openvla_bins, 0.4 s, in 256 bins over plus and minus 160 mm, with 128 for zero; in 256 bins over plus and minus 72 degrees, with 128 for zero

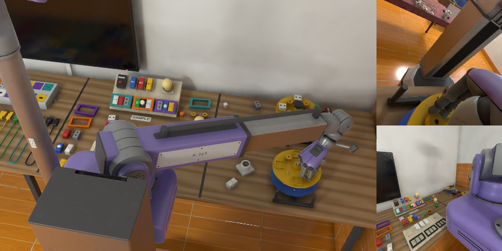R 441 182 1506, 0 70 72, -80 44 -42, 15, tips 15 31 121, 24 59 122, 7 62 123, -8 28 64, -17 31 56. Base. Camera 1312, 0 -69 -72

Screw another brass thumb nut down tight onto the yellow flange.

128 128 128 128 121 121 49 125 110 134 129 136 130 129 139 132 127 128 129 128 128 128 128 128 128
